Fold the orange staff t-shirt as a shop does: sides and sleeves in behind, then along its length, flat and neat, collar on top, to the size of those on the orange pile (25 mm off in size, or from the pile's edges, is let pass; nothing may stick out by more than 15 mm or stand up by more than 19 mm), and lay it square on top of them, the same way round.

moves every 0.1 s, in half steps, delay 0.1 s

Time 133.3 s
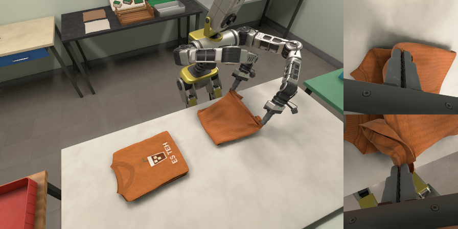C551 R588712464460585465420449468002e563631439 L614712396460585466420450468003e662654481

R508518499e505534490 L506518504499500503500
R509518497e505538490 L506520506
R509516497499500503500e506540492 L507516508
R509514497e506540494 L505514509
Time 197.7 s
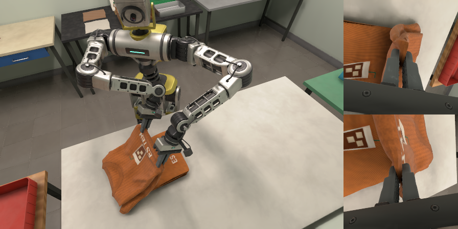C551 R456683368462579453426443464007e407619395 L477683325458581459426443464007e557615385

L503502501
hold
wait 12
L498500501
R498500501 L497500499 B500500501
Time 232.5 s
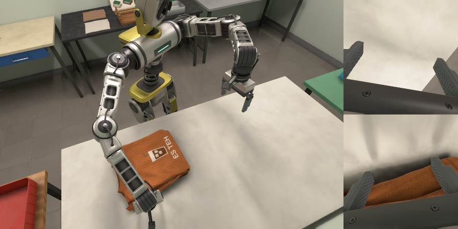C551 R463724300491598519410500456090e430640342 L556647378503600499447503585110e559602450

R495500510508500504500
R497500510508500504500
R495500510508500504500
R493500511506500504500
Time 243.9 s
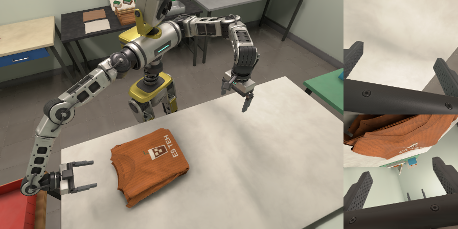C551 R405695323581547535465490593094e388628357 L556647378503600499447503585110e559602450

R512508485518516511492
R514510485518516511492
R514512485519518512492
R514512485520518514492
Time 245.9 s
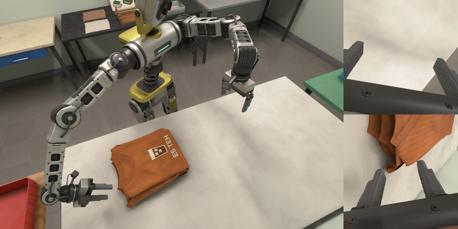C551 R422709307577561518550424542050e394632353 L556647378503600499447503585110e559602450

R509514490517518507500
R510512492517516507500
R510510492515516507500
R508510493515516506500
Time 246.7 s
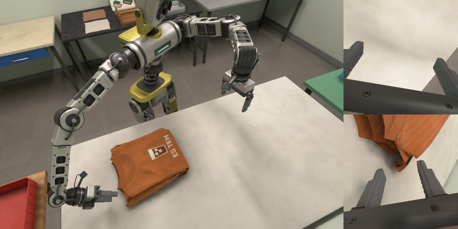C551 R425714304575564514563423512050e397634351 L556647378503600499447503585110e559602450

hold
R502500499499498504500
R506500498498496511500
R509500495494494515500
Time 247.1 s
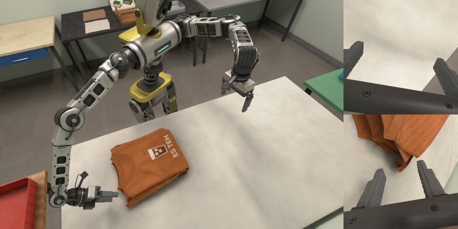C551 R426714303573566515565425512050e396632352 L556647378503600499447503585110e559602450

R511500494493494517500
R513500495495494521500
R515500495493492523500
R514500493491492524500
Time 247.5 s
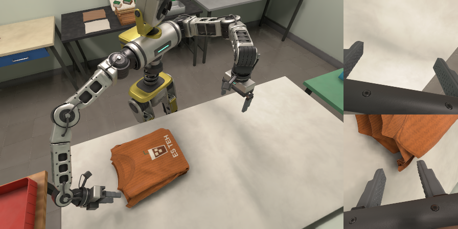C551 R428714302562577515574436519050e393628353 L556647378503600499447503585110e559602450

R514500493491492524500
R514500491492492526500
R514500491492490526500
R514500493492490526500
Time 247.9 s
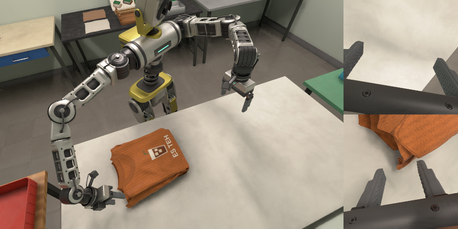C551 R432714301546588513584452527050e393627353 L556647378503600499447503585110e559602450

R514500493492492526500
R512498492491492524500
R512498492493492522500
R513498494495492521500
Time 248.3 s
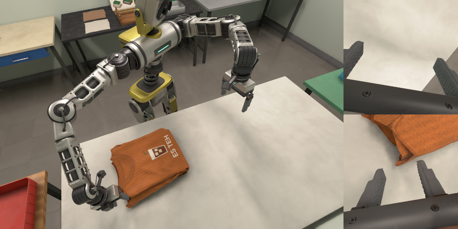C551 R434714299530595510588468534050e394626352 L556647378503600499447503585110e559602450

R511498494494494519500
R509498495495494516500
R507498495496496512500
R504500499498498507500
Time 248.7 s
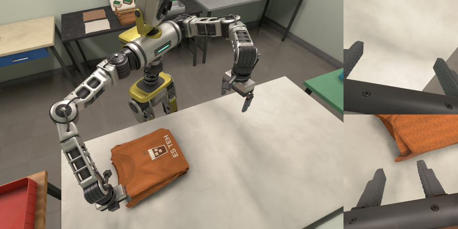C551 R437713298516598507590483540050e397626350 L556647378503600499447503585110e559602450

hold
hold
R497500497499494498492
R494500496499486498500
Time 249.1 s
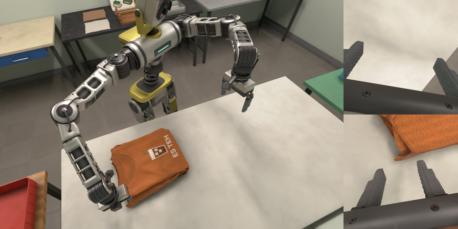C551 R437713298513599506590486541050e398626350 L556647378503600499447503585110e559602450

R494500496499484498492
R494500494497482497500
R494500494497480497492
R492502494499480496500
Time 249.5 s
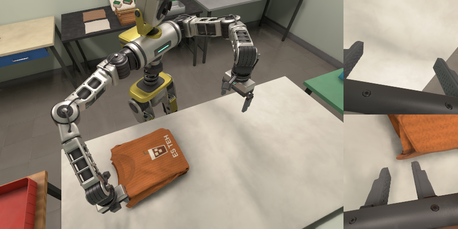C551 R436713296514599507585485551034e398626350 L556647378503600499447503585110e559602450

R494502494499478496500
R492500494498476494500
R494500496498474494500
R492502494496472495500
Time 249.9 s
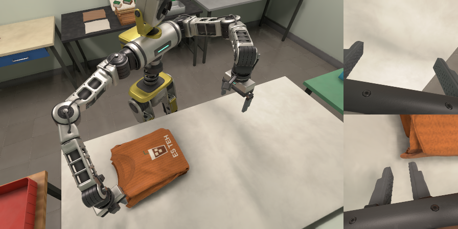C551 R434713295516598508574483565026e398626349 L556647378503600499447503585110e559602450

R494502496496472495500
R494502496497470497500
R494504496499470496500
R496504495498470494500
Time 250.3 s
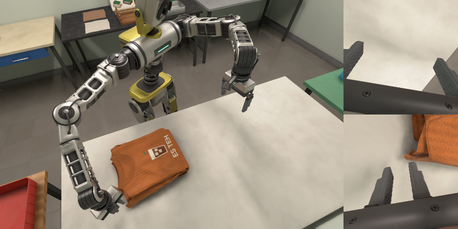C551 R433714294517598509555482582026e400627349 L556647378503600499447503585110e559602450

R494504496495468493500
R497504497496468495500e511496494
R497506499498468494500
R499504496498468494500
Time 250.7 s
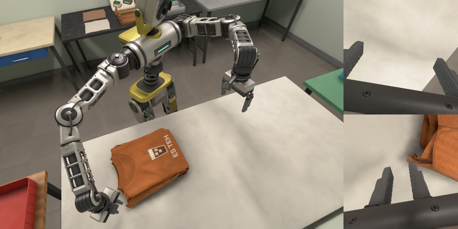C551 R432715293519598511536482591026e401628348 L556646378503600499447503585110e559602450

R496508499496468495500
R498508501496466495500
R498508501498468494500
R499506498498468494500
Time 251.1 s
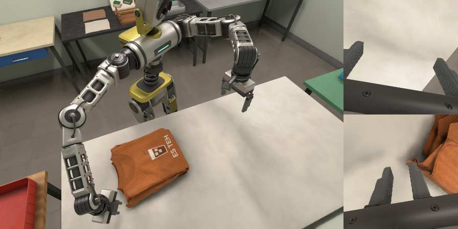C551 R431716293520597514509484598026e404629347 L556647378503600499447503585110e560602450

R500508500496470495500
R500508500496470495500
R498510501498472494500
R500510500498472494500
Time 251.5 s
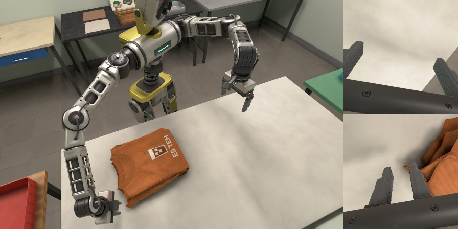C551 R431718293520596517485486598026e407631346 L556647378503600499447503585110e560602450

R500510500496474495500
R500508500497476497500
R501510502499480496500
R503512501499484498500
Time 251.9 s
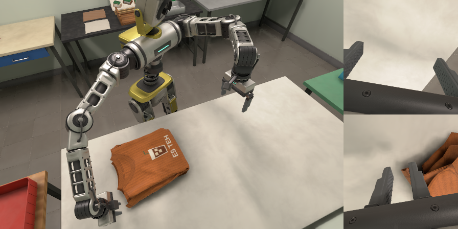C551 R431720293520596519466489593026e409633345 L556647378503600499447503585110e559602450

R501522502500492500500
R504530505502496499500
R506532504
R508530504501500502500
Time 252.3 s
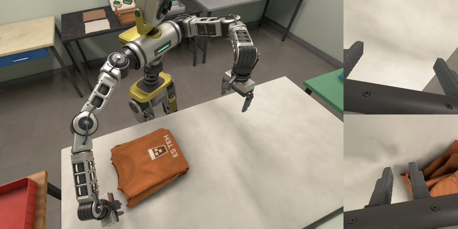C551 R432725294520596521461488591026e413638345 L556647378503600499447503585110e560602450

R505518502
hold
hold
hold
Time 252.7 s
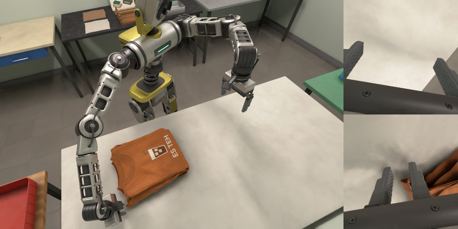C551 R433728294519596521461488591026e415639345 L556647378503600499447503585110e560602450

hold
R503500501
R505500502
R508502504
R510502505
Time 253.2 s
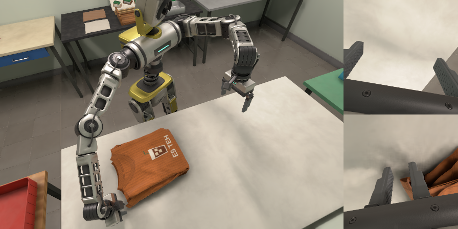C551 R434728295519596521461488591026e414639345 L556647378503600499447503585110e560602450

R512502504
R512500504
R511502507
R508502506
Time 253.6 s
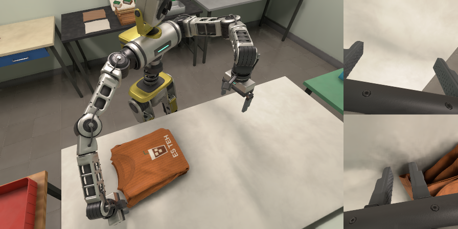C551 R436729296519596521461488591026e414638345 L556647378503600499447503585110e560602450

R508502504
R508500504
R505500502
hold
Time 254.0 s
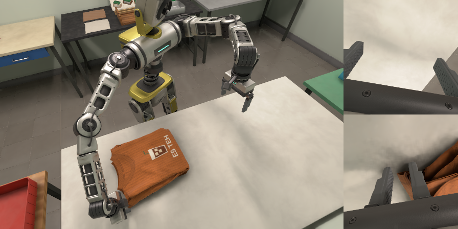C551 R438729297519596521461488591026e413638345 L556647378503600499447503585110e560602450

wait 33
R499500498500500500492
hold
R499500498
R499500498500500500492
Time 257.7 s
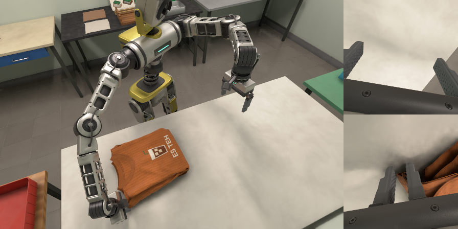C551 R437729296519596521461488591018e414638345 L556647378503600499447503585110e560602450

R500500500
R500500500500500500496
hold
R500500500500500500497
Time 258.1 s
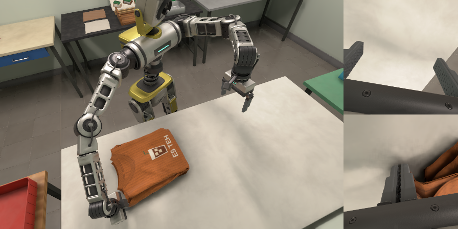C551 R437729296519596521461488591003e414638345 L556647378503600499447503585110e560602450

hold
hold
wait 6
R497498499496500501500
R497496499492502501500
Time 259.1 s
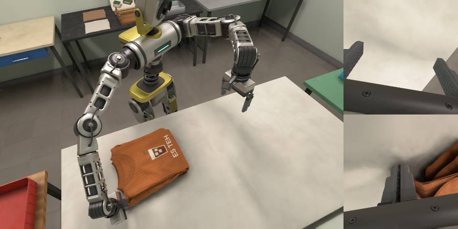C551 R437729296519596520461489591003e413637345 L556647378503600499447503585110e560602450

R497494499490502501500
R497494497488502502500
R497494497486502503500
R496494499485502501500
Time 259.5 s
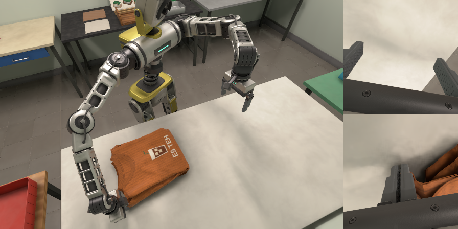C551 R437728296518598512462495592003e409634346 L556647378503600499447503585110e560602450

R496492499484502501500
R496492499482502502500
R496492499482502502500
R494492500482502502500
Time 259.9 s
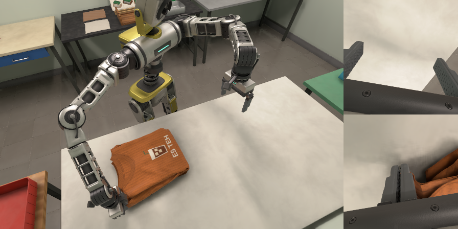C551 R436726296516599498464508593003e400629349 L556647378503600499447503585110e560602450

R494492500480502503500
R494492500480502503500
R494492500480504503500
R494492502480504503500
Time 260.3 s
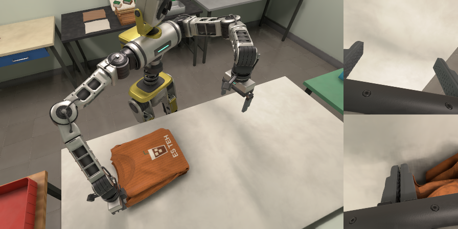C551 R434724296514597482465521591003e393627352 L556647378503600499447503585110e560602450

R494494502479500501500
R492494503480498498500
R493494505480498496500
R494494506482500496500
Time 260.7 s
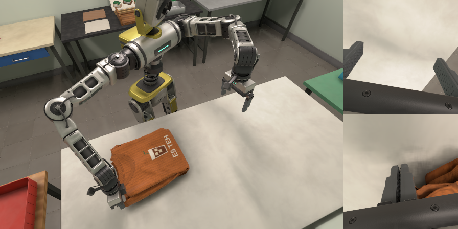C551 R433723296515593468465536587003e388625356 L556647378503600499447503585110e560602450

R492494507482500498500
R492494507482498498500
R494496506482498498500
R494496508484498497500
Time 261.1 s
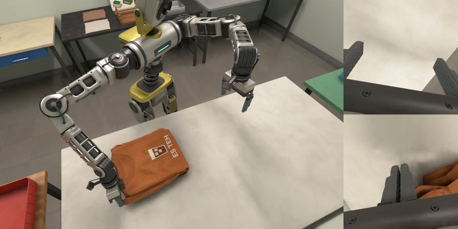C551 R432721298517589457465546582003e385624359 L556647378503600499447503585110e560602450

R494494508486498496500
R494496508487498498500
R496496506487498498500
R496496506489500498500e488504515
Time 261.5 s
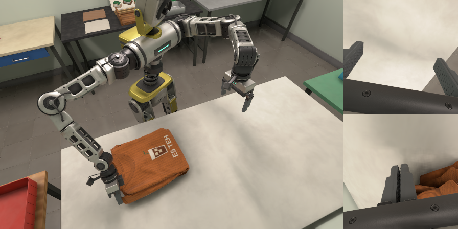C551 R431721300519583448465555576003e382624361 L556647378503600499447503585110e560602450

R496496506489500498500
R496498506491498499500
hold
R500500500498500501500
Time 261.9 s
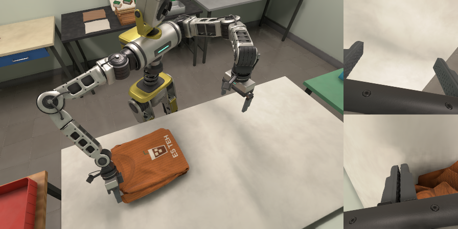C551 R430720301521579443465561572003e380624364 L556647378503600499447503585110e559603450

hold
R500500500
hold
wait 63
R499500503499500498500
